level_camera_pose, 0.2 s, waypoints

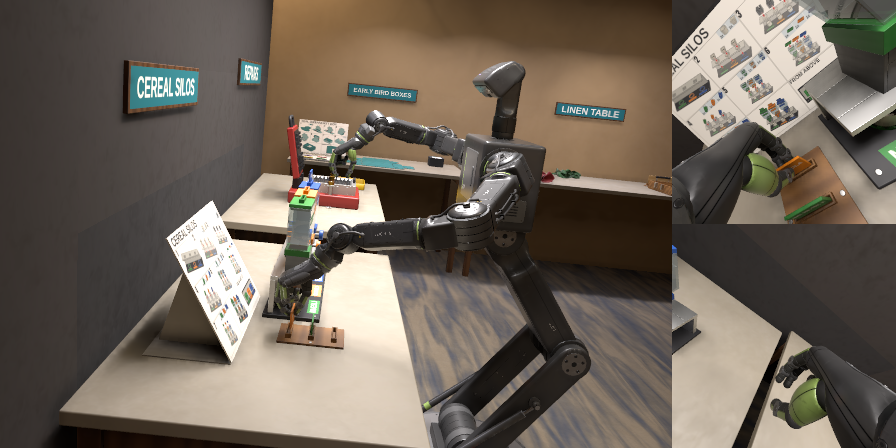R 53 310 2168, 1 100 0, -100 1 8, 22, tips 15 28 124, 24 65 125, 6 66 125, -10 40 66, -22 39 60. L -51 542 1394, 0 100 0, 100 0 -3, 0, tips 15 -39 124, 24 -53 125, 6 -54 125, -10 -40 60, -21 -40 54. Base. Camera 605, 2 22 97, 99 -10 0
R513578792501600500400501508022t500500500i500500500m500500500r500500500l500500500 L487635598500600500600500497000t500500500i500500500m500500500r500500500l500500500 B500500500

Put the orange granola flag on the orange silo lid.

R513578792500600500400500508022m500501499l501501499 L492610605500600500600500497000t501488496i498507497m500505498r500499497l500500497 B501500500
